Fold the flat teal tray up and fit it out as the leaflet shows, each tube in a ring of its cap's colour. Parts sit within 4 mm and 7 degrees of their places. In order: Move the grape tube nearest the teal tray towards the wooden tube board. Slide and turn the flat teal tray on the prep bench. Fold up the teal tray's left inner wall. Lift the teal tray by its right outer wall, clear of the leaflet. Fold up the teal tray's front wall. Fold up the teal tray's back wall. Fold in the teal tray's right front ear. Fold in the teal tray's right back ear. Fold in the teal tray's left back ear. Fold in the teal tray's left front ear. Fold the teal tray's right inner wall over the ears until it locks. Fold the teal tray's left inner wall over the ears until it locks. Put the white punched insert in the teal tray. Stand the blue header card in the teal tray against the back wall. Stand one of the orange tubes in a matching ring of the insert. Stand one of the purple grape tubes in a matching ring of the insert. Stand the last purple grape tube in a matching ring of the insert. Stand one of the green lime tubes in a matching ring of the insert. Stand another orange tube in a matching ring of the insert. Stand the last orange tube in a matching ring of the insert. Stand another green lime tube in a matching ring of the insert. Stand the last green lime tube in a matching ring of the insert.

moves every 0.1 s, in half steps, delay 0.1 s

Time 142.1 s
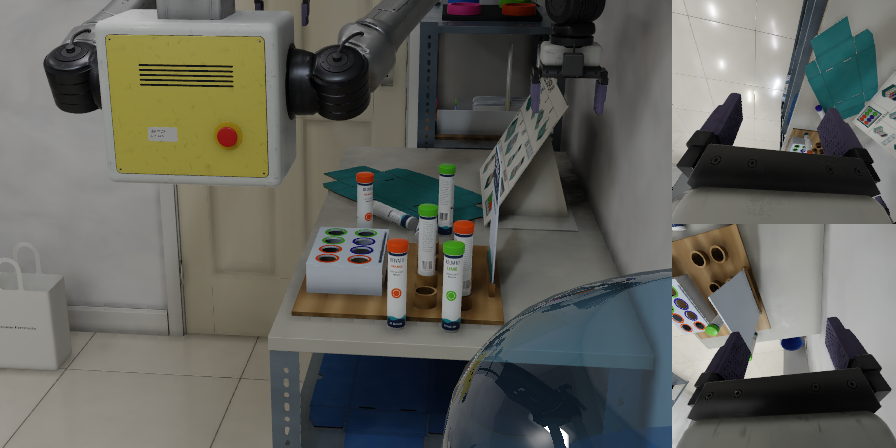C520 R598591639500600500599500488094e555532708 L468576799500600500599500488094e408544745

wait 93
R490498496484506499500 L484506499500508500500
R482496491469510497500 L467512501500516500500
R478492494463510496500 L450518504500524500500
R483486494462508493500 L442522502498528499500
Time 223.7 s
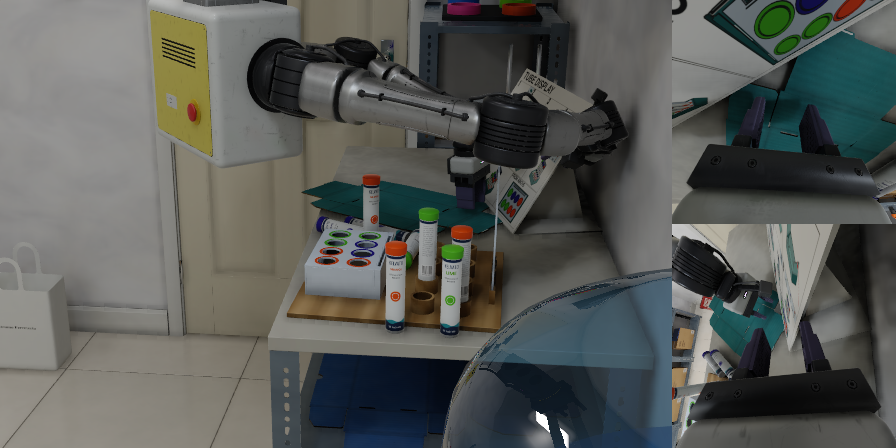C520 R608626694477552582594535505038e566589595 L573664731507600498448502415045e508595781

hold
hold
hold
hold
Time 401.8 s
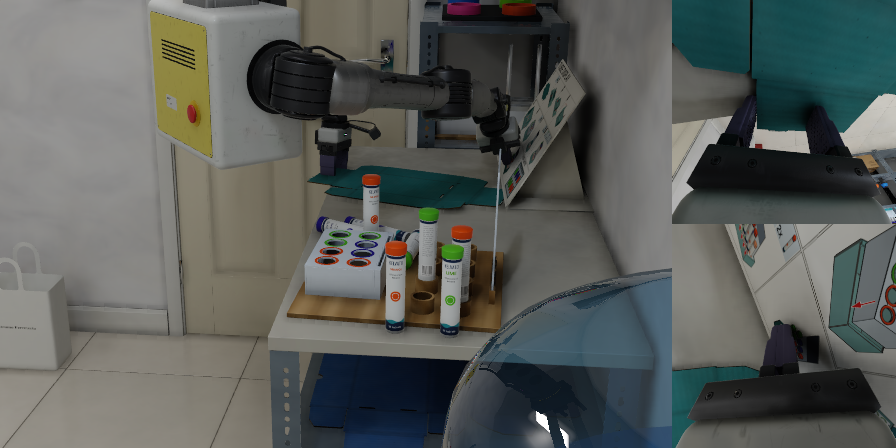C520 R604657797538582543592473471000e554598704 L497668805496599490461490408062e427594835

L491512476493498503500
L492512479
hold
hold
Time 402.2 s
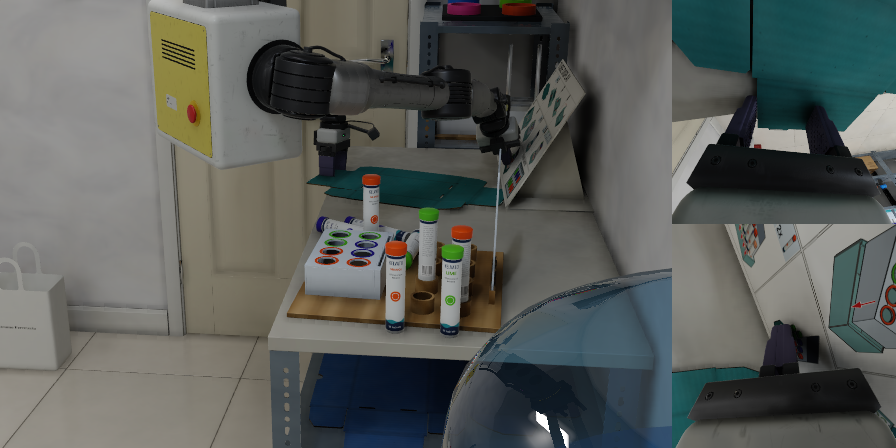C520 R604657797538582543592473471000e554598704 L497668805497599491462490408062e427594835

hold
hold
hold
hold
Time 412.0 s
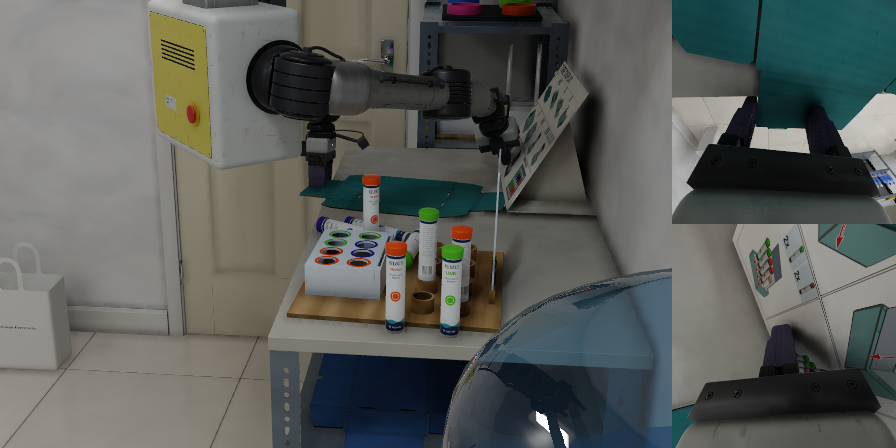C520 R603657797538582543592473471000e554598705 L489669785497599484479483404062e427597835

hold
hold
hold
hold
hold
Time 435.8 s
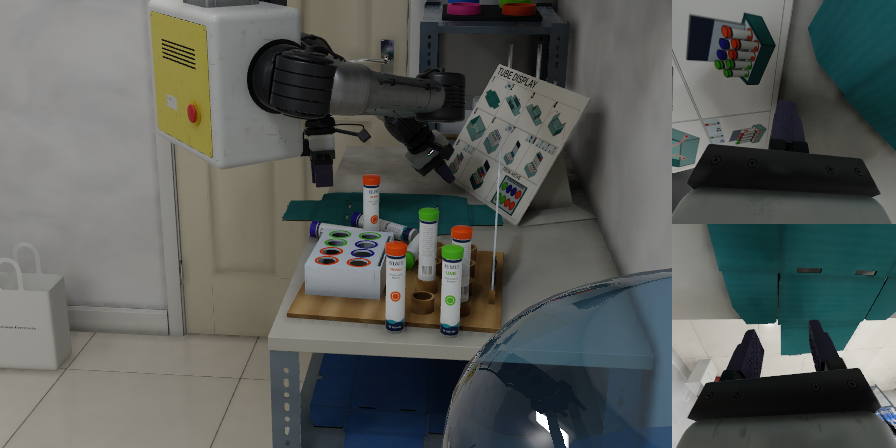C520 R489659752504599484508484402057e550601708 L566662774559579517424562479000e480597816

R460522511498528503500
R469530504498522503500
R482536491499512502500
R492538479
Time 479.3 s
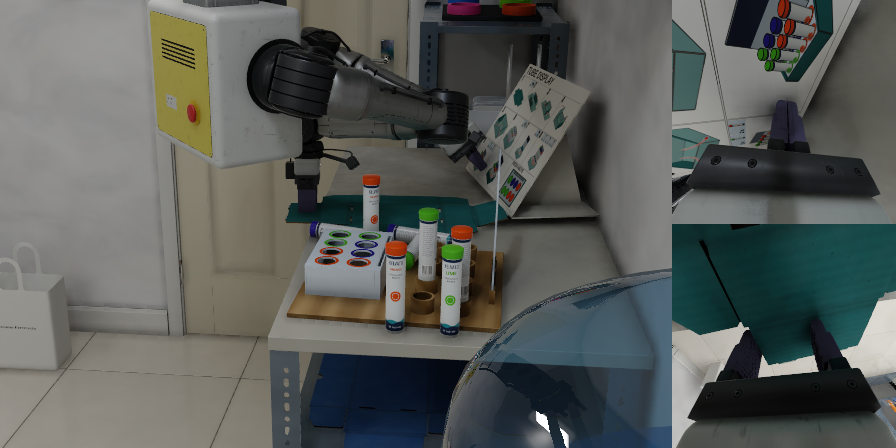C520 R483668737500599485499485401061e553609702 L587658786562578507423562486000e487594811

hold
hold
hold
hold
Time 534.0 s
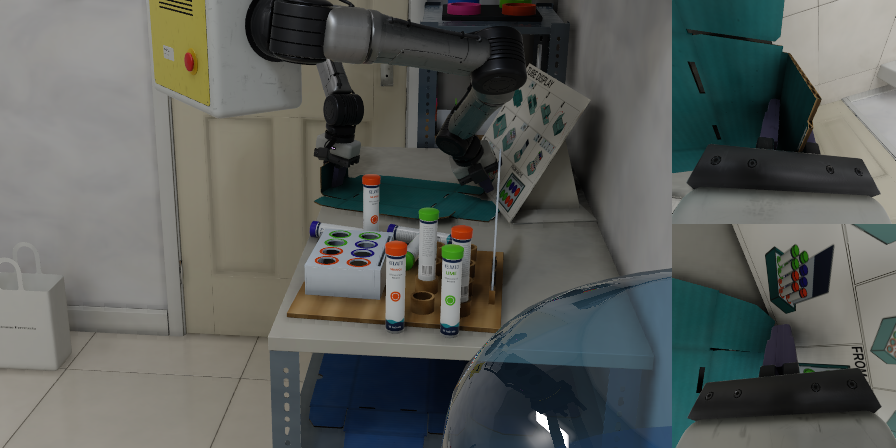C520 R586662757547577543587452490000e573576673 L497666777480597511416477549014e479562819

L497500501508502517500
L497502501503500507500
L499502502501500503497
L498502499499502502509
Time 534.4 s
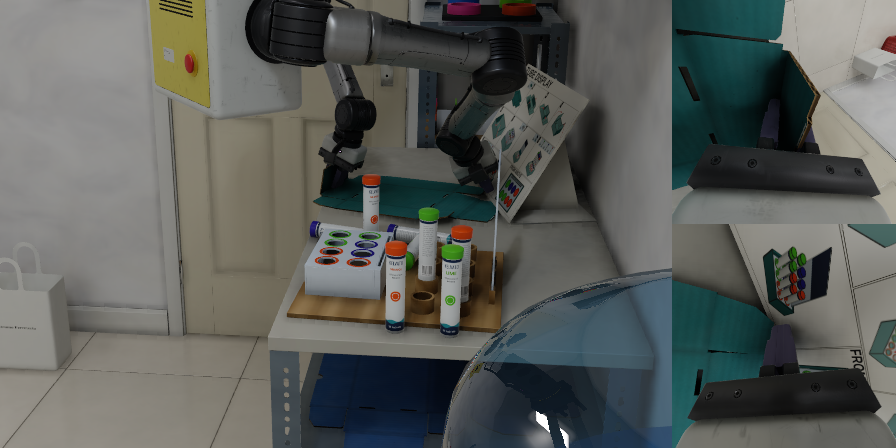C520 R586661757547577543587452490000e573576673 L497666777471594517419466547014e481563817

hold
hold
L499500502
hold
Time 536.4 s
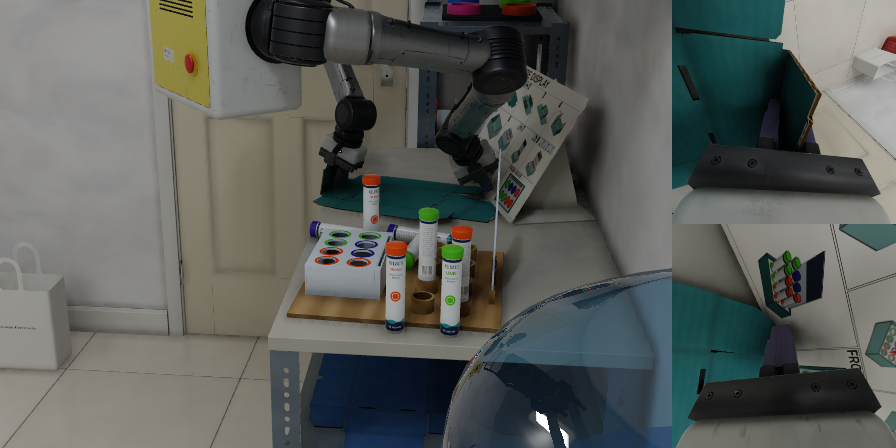C520 R586661757548577543587452490000e573576673 L497666777471594517419466548014e480563817

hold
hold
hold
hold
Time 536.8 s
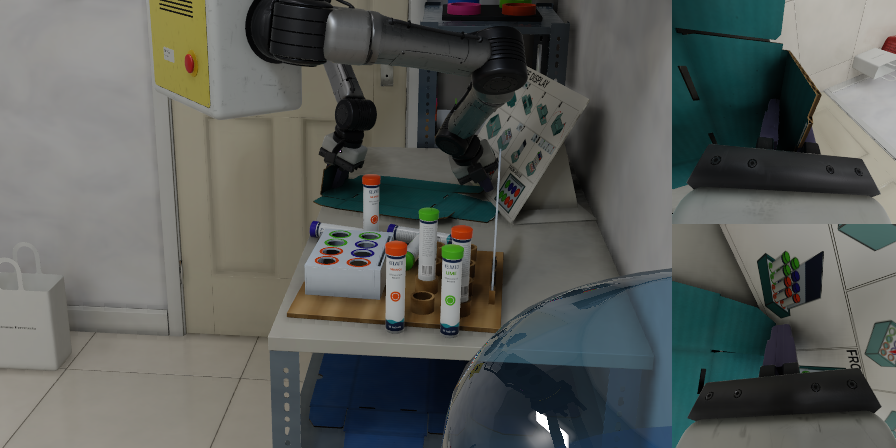C520 R586661757548577543587452490000e573576673 L497666777471594517419466548014e480563817

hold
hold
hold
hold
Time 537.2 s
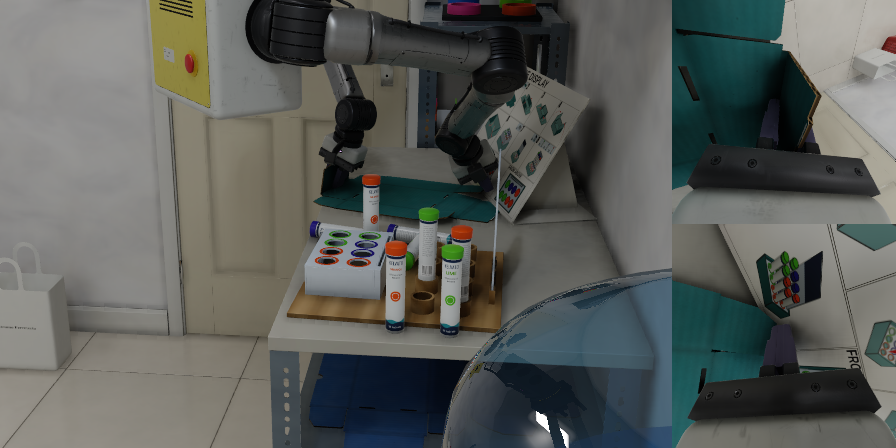C520 R586661757547577543587452490000e573576673 L497666777471594517419466548015e480563817

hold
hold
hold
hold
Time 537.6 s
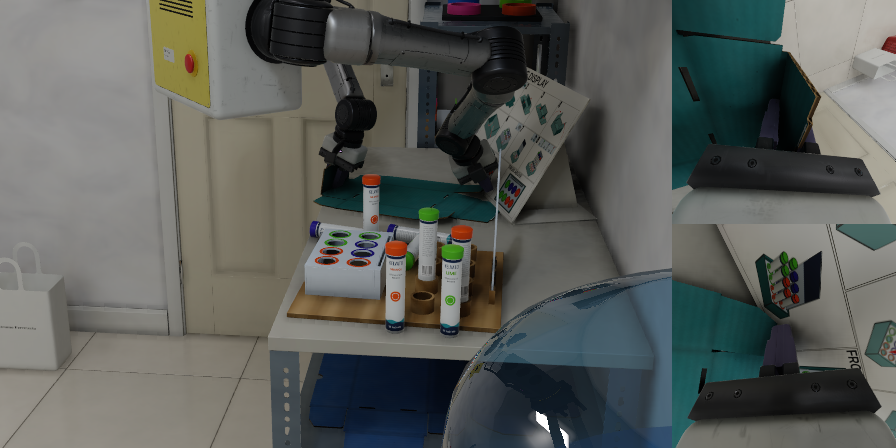C520 R585661757547577543587452490000e573576673 L497666777471594517419466548015e480563817

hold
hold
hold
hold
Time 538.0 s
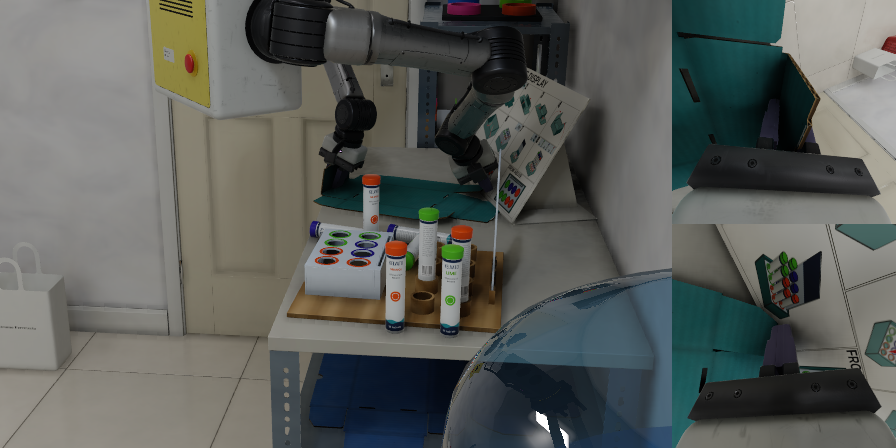C520 R585661757547577543587452490000e573576673 L497666777471594517419466548015e480563817

R502504508 L497502501502502501493e497510501
R504504517 L497504501502502501493e492512505
R507504519 L497504501499500502493e493512503
R509504515 L499502497e496506502
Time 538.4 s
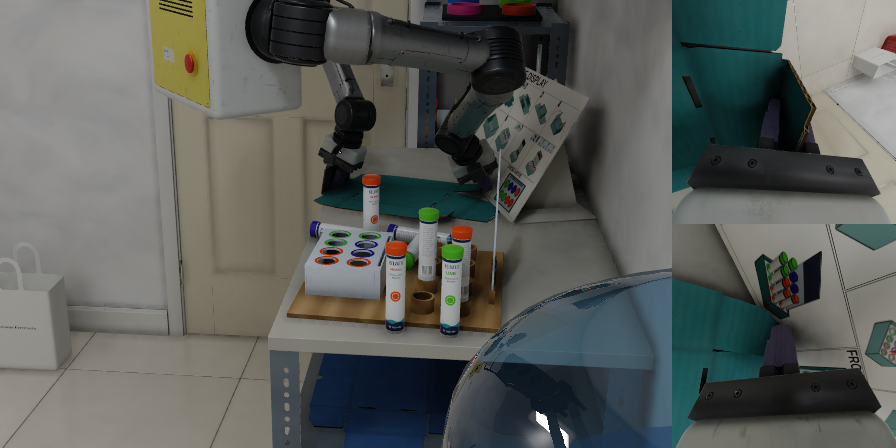C520 R585661758548577543587452490000e572576675 L496666777471594518419466548013e479565818

R515506509 L490502482499496502500e494520501
R520506505 L480502464501492503500e488534504
R524508503 L476500452501488503495e482546506
R529508502 L478500449500484500500e485546502
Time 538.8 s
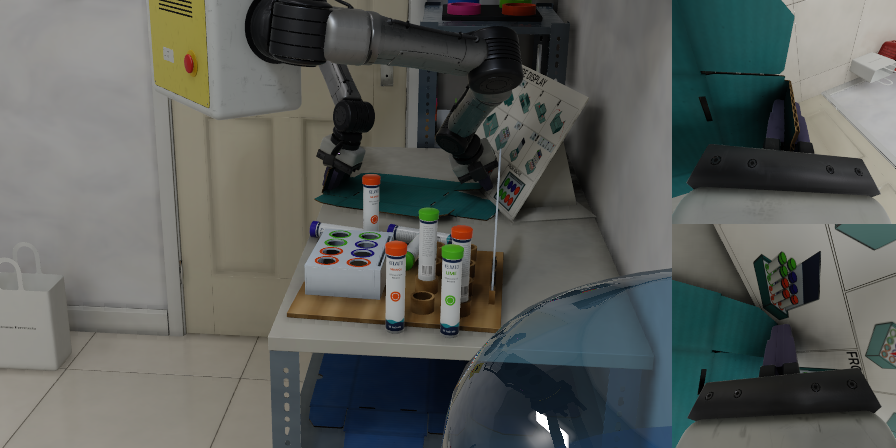C520 R586661760547577543588453490000e572576676 L494666772470594516417466544003e477571819

L475502445500482500500e487548499
R536508499 L476502443500480500500
L477502441501480503500
L479502440501478503500
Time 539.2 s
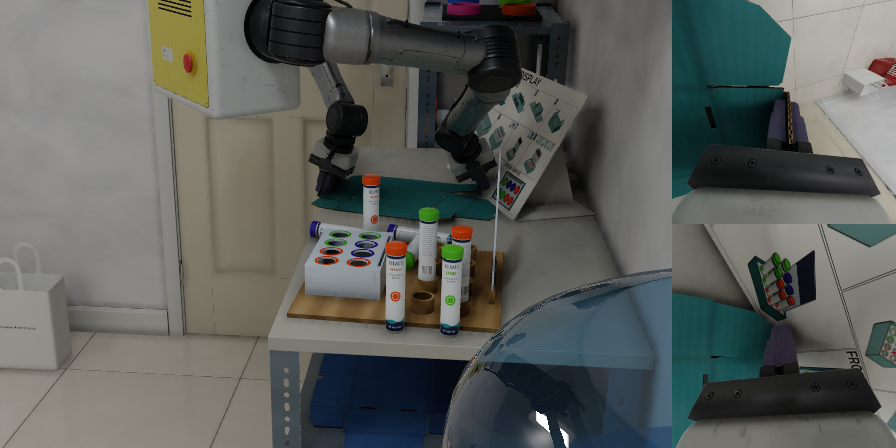C520 R584662761545579543589455491000e572575676 L490666762470595512413467536003e476578817

L480502438501478503500
L480502438501478506500
R507498500500500500510 L512500519500506500500
R510498499501500498505
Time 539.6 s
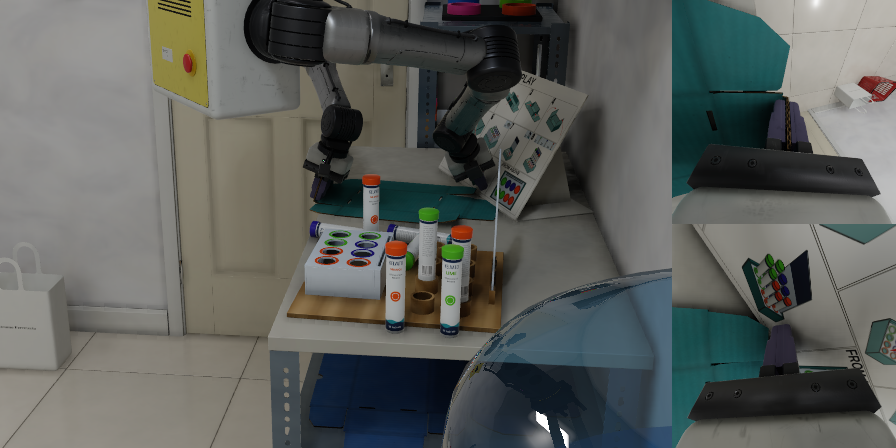C520 R583661760544579542589456491000e572575676 L488666751469595509410468529003e478581815

hold
hold
hold
hold
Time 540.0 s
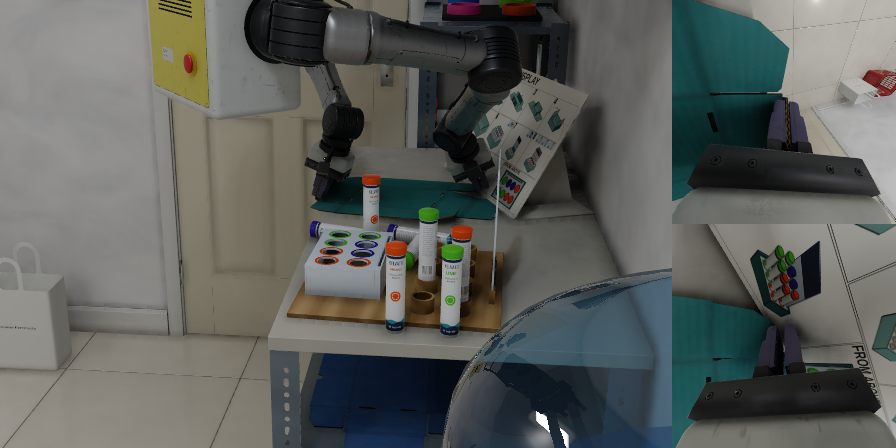C520 R583661760544579543589455491000e572575676 L489666757470595511411468533003e477580817

hold
R506500501500500500500
hold
hold
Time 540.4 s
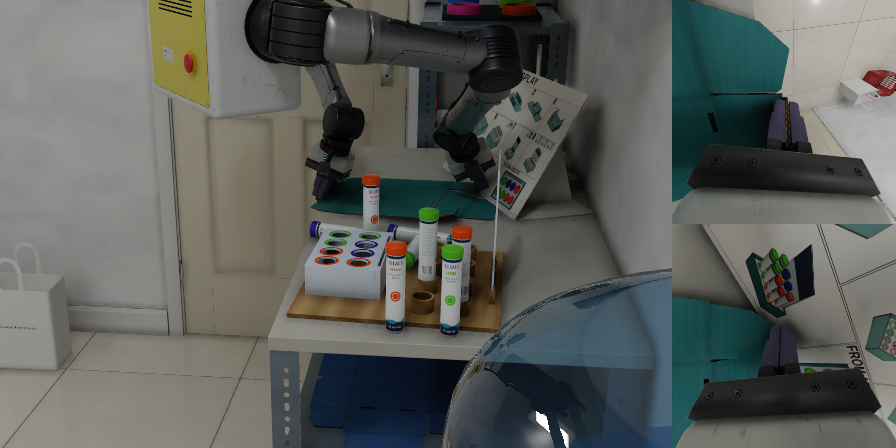C520 R583661760544579542589455491000e572575676 L489666757470595511411468533003e477580817

hold
hold
hold
hold
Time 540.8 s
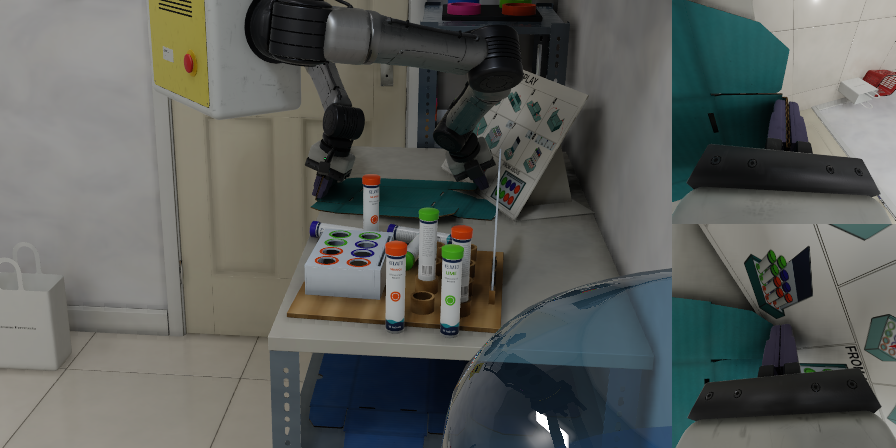C520 R583661760544579542589455491000e572575676 L489666757470595510411468534003e477580817

hold
hold
hold
hold
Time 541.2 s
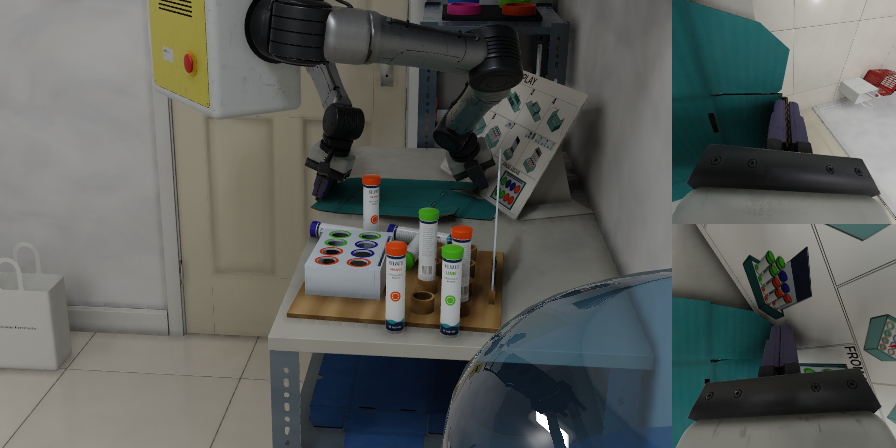C520 R583661760544579542589455491000e572575676 L489666757470595511411468534003e477580817

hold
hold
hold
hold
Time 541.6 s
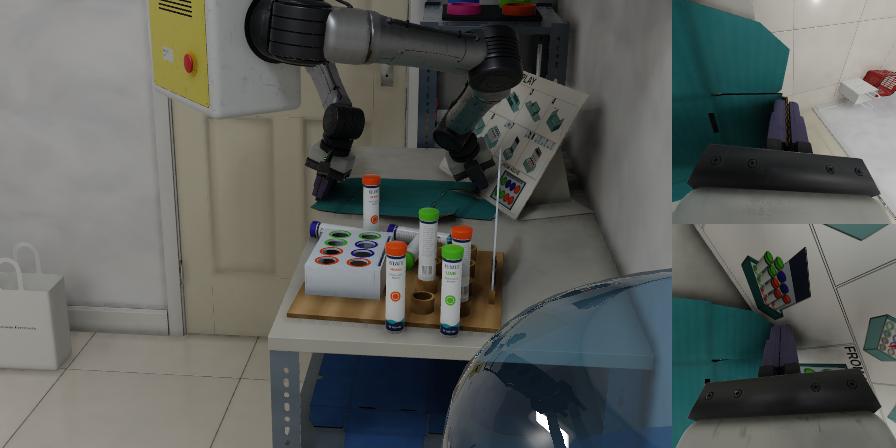C520 R583661760544579542589456491000e572575676 L489666757470595510411468534003e477580817

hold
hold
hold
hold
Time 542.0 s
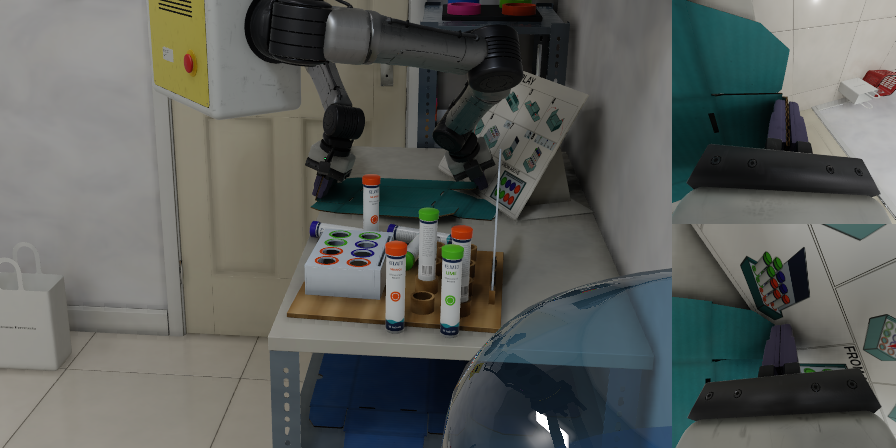C520 R583661760544579542589456491000e572575676 L489666757470595510411468534003e477580817

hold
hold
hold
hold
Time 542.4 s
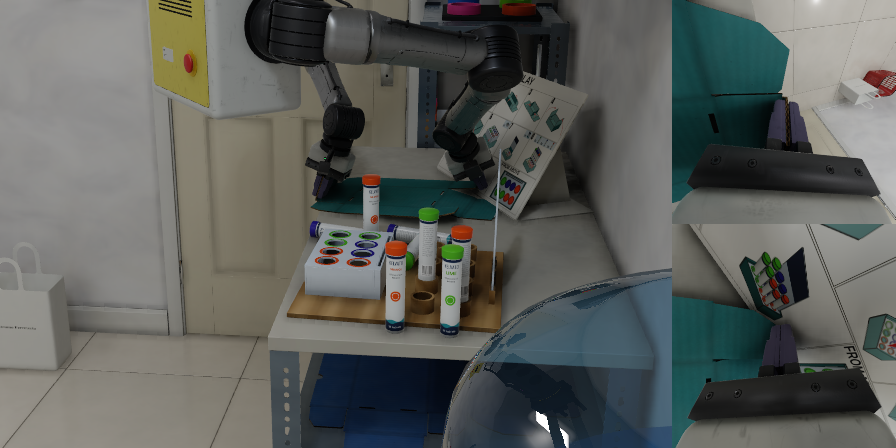C520 R583661760544579542589456491000e572575676 L489666757470595511411468534003e477580817

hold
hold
L504500500501498498513
hold
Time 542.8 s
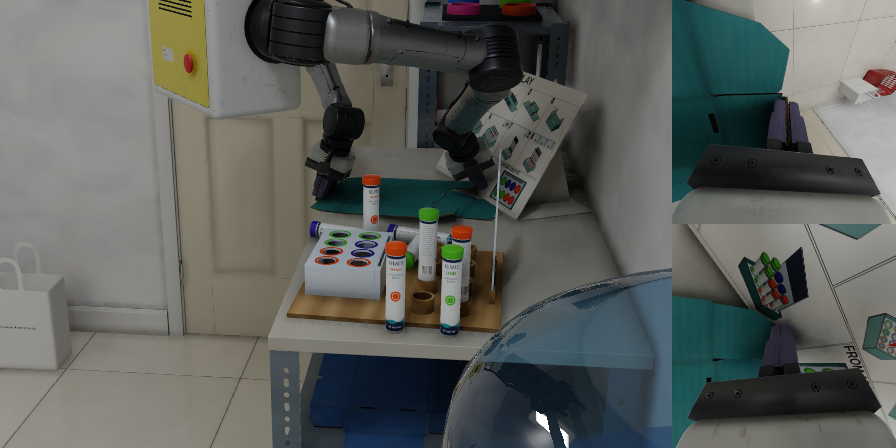C520 R583661760544579542589456491000e572575676 L489666757470595511411468534003e477580817

hold
hold
L503500499500498500500
L505500508
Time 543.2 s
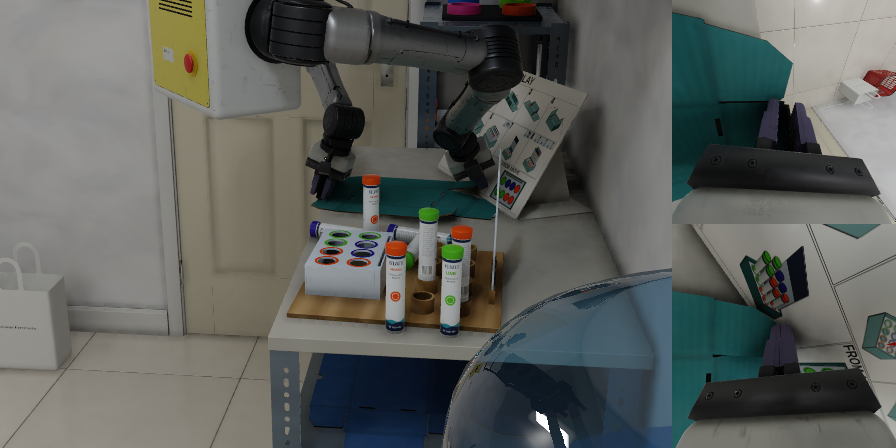C520 R583661761544579543589456491000e572575676 L490666757470595511411468533016e477580817

L511500523
L519500542
L525500555
L525500562
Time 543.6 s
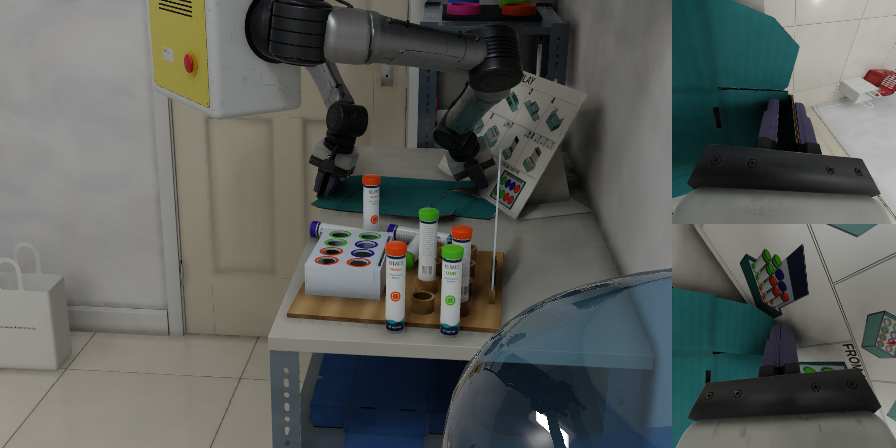C520 R583661761544579543589456491000e572575676 L493666765470595510411468533016e473577820

L525500562
L521500553
L518500539
L511500523
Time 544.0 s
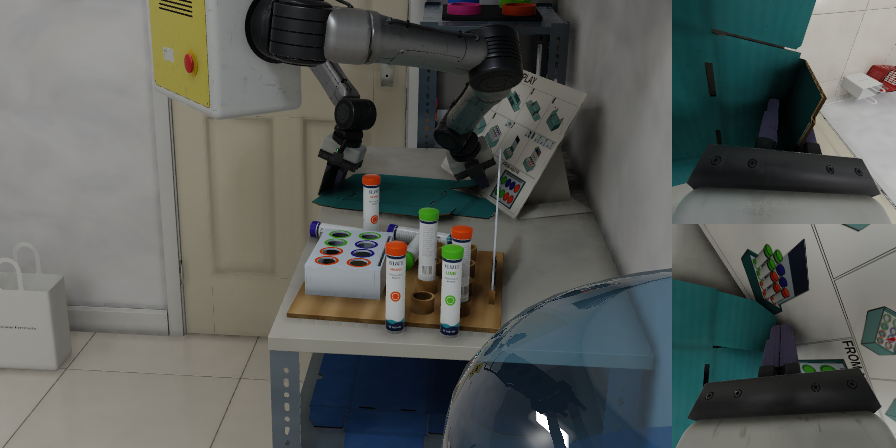C520 R584661761544579543589455491000e572575676 L497666777470595510411468533016e469574823

hold
hold
hold
hold
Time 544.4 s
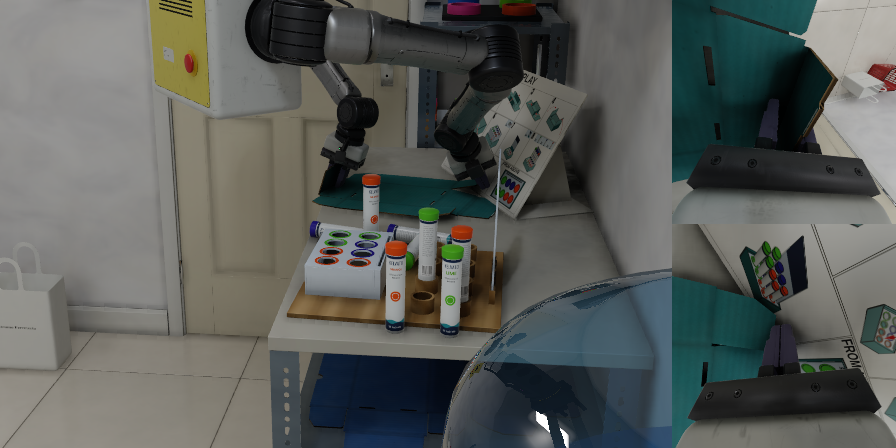C520 R584661760544579543589455491000e572575676 L498666778470595511411468533016e468574823

hold
hold
hold
L500500500500500500484
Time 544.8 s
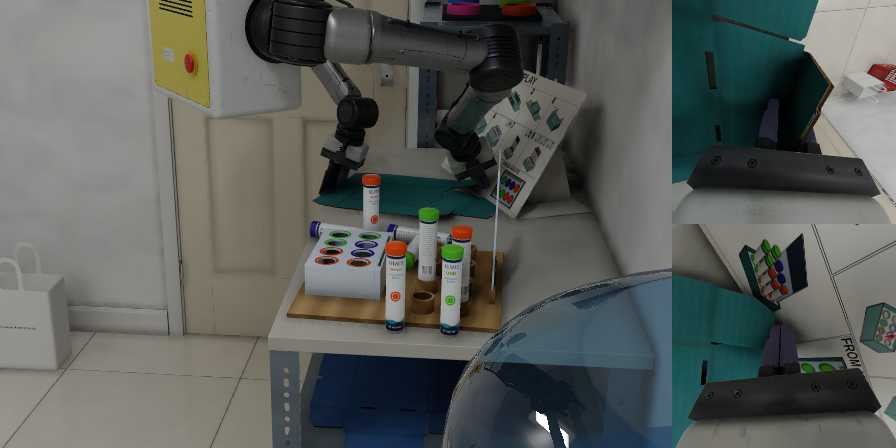C520 R584661760544579542589455491000e572575676 L498666778470595511411468533016e468574823

hold
hold
hold
hold
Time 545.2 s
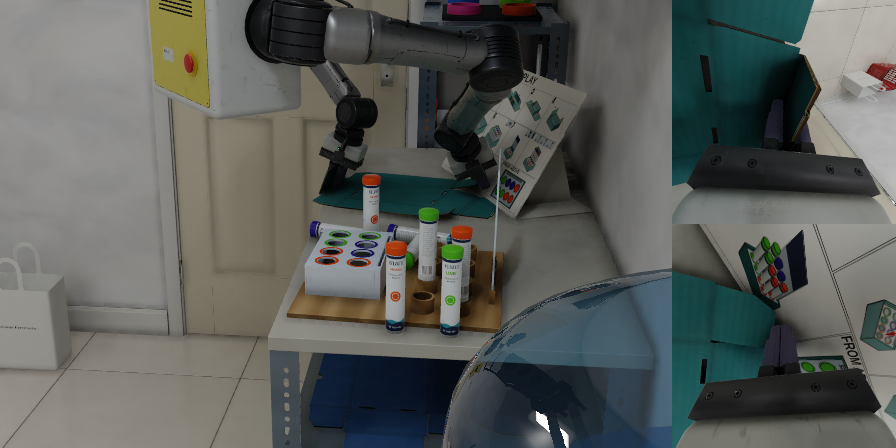C520 R584661760544579542589455491000e572575676 L496666778469595511412467533006e468574823

hold
hold
hold
hold
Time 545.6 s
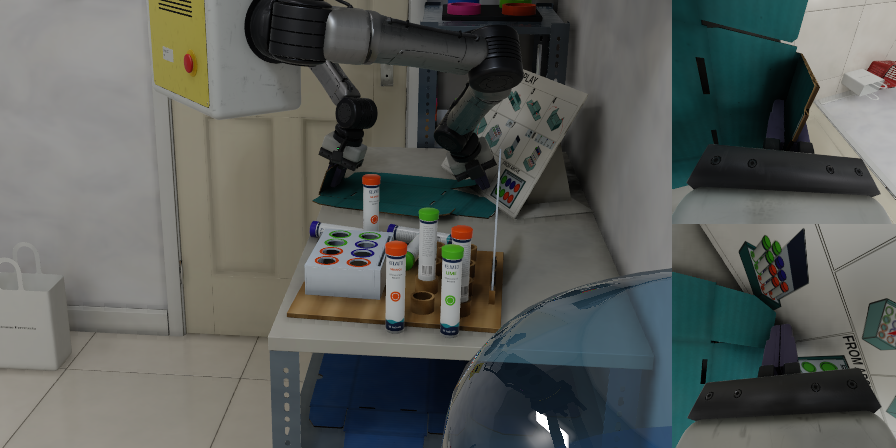C520 R584661760544579542589455491000e572575676 L496666778469594511412467535005e468574823

hold
L510500499502492497500
L505500491502490497500
L500500481502488497500
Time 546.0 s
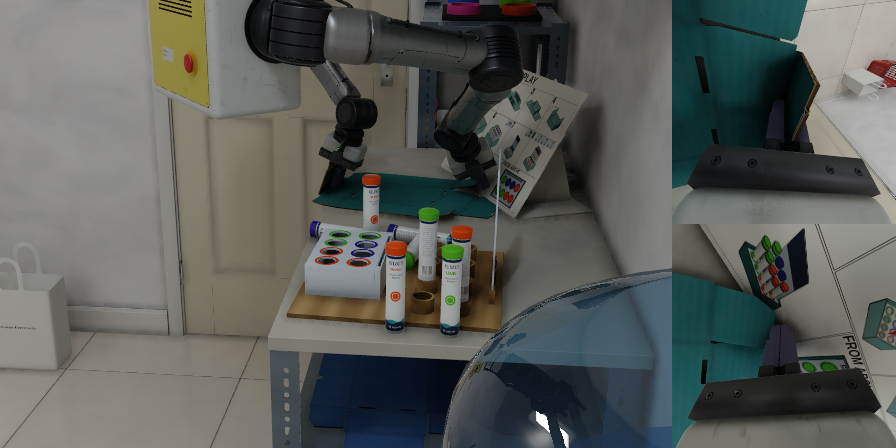C520 R584661760544579542589455491000e572575676 L496666777469594511412467534005e469574823

L497500475502486497500e507500497
L495500474501486498500
L496500476501486498500
L493500477502486497500
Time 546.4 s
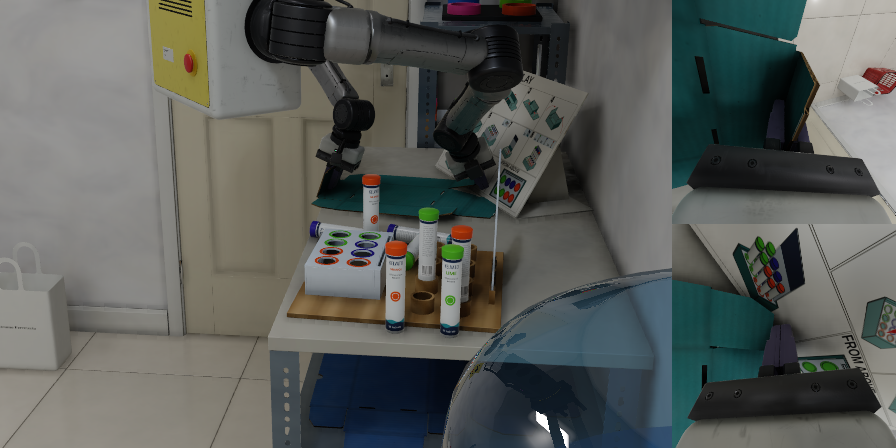C520 R583661760544579543589455491000e572575676 L494666772469594509410467530005e470575822

L491500476501486498500
L491500476501486498500
L491502476503486499500
L490502478504486500500
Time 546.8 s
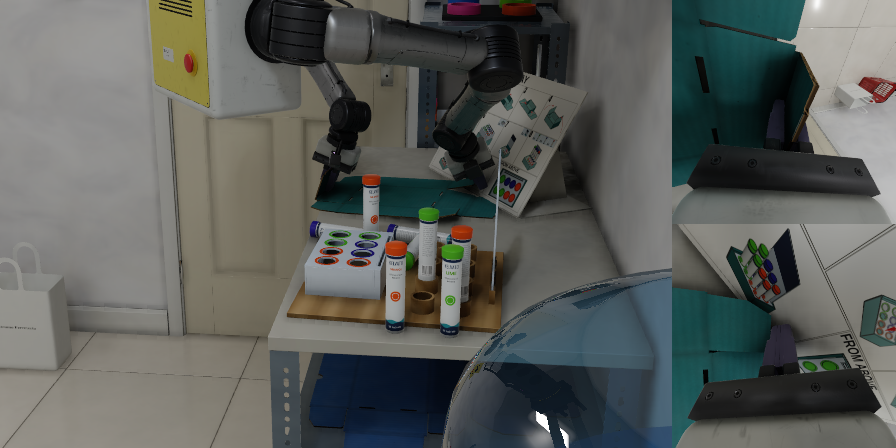C520 R583661761543579543589456491000e572575676 L492666767470595507408469525005e470577822

L489500477503486502500
L487500475502486501500
L485502474502486501500
L485502474502486504500
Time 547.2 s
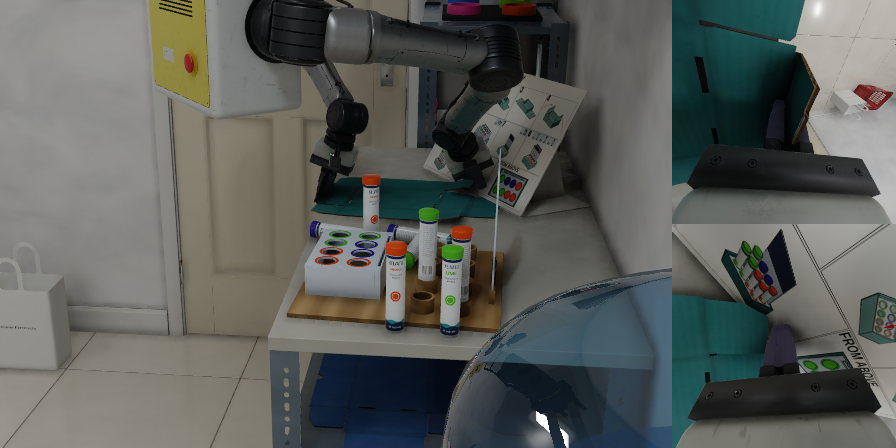C520 R582661761543579543589456492000e572575676 L491666762470595505407470520005e471579821

L484502473502486504500
L483504475502486504500
L480504476504486505500
L479504477504488505500
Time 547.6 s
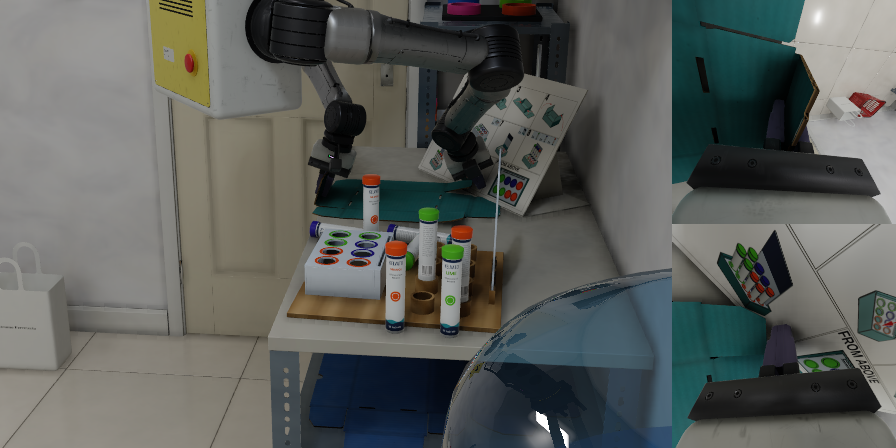C520 R582661761542579544590456493000e572575676 L490666757471596504405471514005e473581819

L479504485
hold
hold
hold
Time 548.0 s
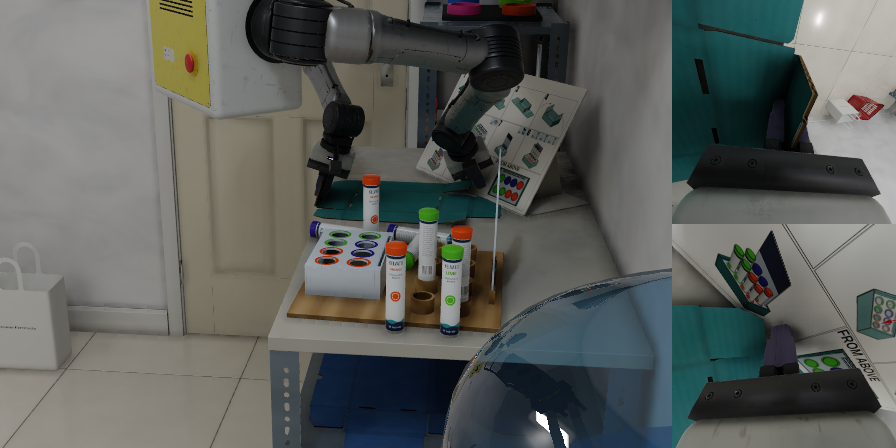C520 R582661761542579544590456493000e572575676 L490666755472596503405471513005e474582818

L480504502502492508500
hold
hold
L481504500
hold
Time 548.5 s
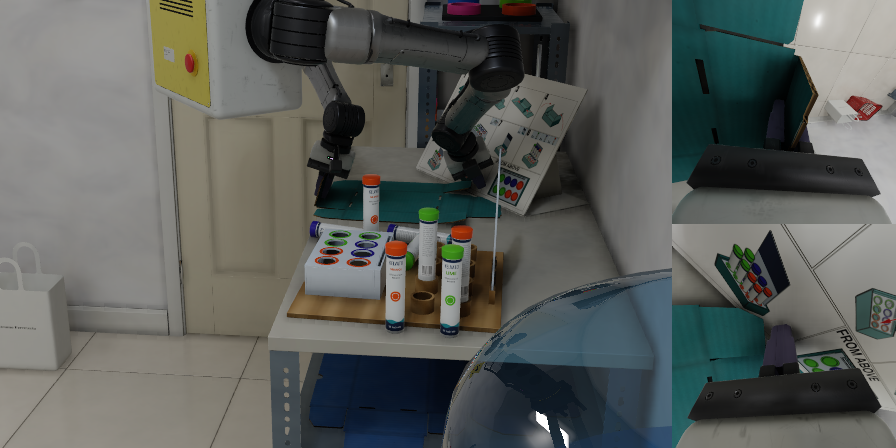C520 R582661761542579544590456493000e572575676 L490665755471596502405471513005e473582818

hold
hold
hold
hold
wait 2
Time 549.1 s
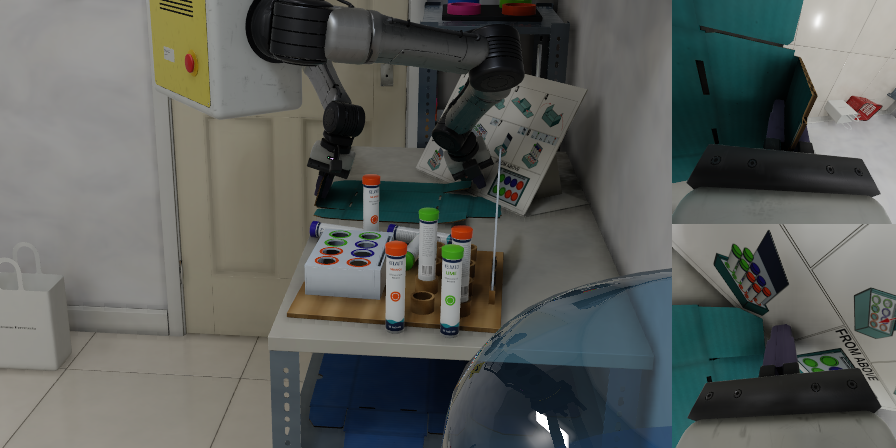C520 R582661761542579544590456492000e572575676 L490665755471596503405471513005e474582818

hold
hold
hold
hold
hold
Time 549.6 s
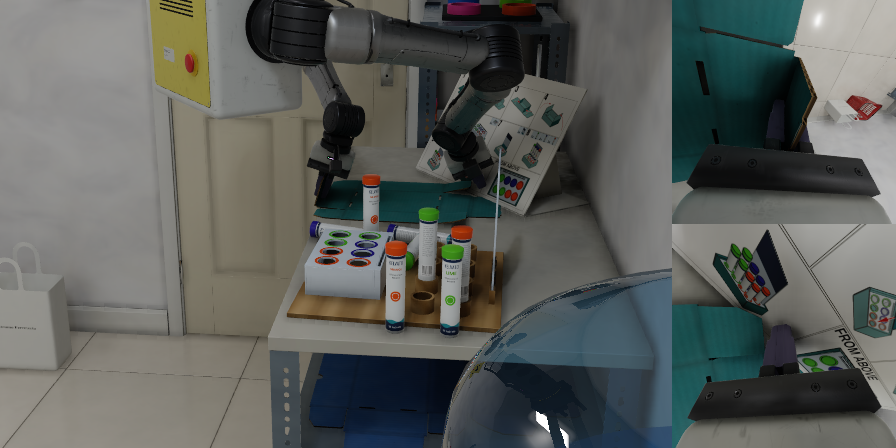C520 R582660761543579544590456492000e572575676 L490665755471596503405471513005e474582818

hold
hold
hold
hold
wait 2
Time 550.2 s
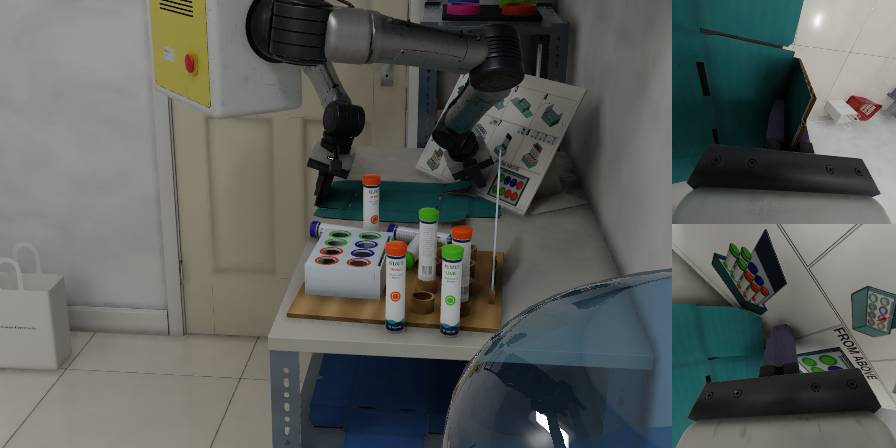C520 R582660761543579544589456492000e572575676 L490666755471596503405471513005e474582818

hold
hold
hold
hold
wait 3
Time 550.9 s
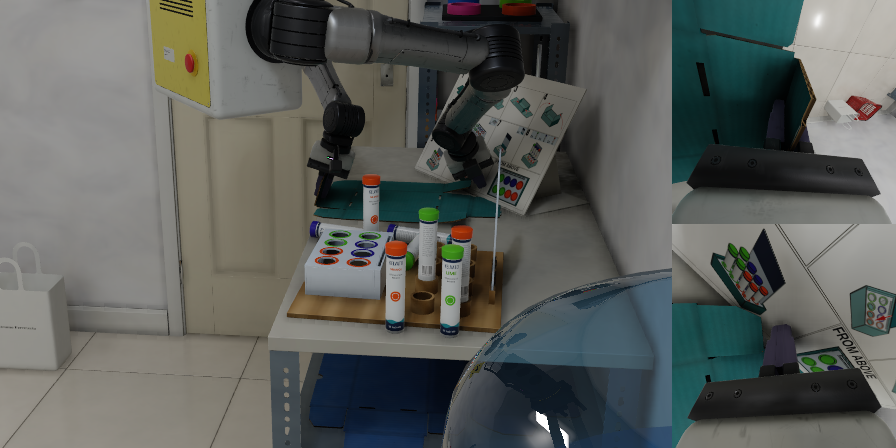C520 R582660761543579544589456492000e572575676 L490666755471596503405471513005e473582818

hold
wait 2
L462504500
L443504497
L420506495
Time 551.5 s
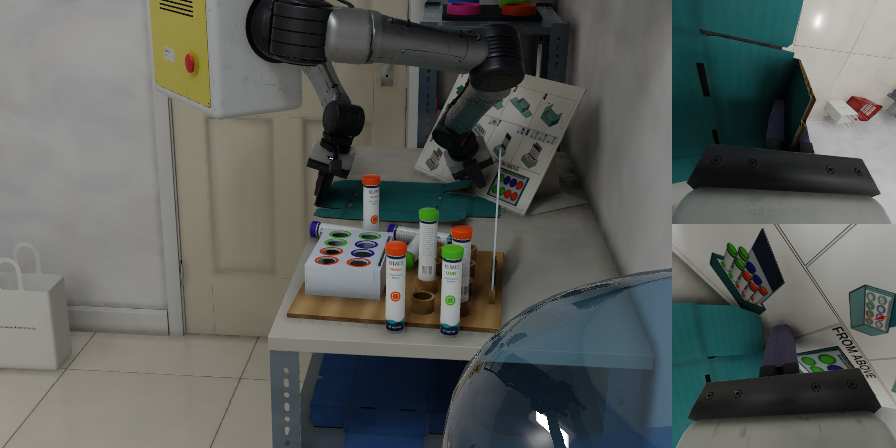C520 R581660761542579545590456493000e572575676 L489665755473596503405472512006e472582819

L406508491e474514512
L393508490
R499502497500500500500 L503500499500500500500
R498502499500500500500 L506502499
